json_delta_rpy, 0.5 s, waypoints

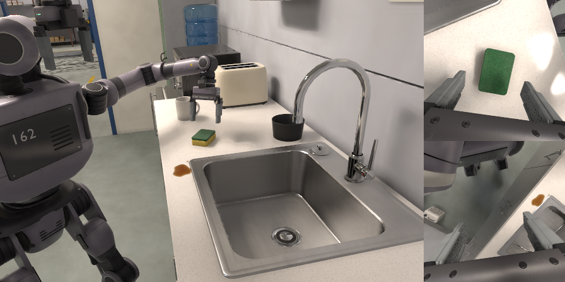R 275 54 1304, 0 0 -100, 0 100 0, 94. L 321 533 999, 6 -27 -96, -98 -21 0, 94. Camera 1002 -413 1426, -52 75 -41, 83 55 -5

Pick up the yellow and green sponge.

{"right": {"position": {"x": 0.0, "y": -0.1, "z": 0.1}}, "left": {"position": {"x": 1.6, "y": 2.6, "z": -10.0}, "rotation": {"roll": 0.2, "pitch": -0.1, "yaw": 0.1}}}
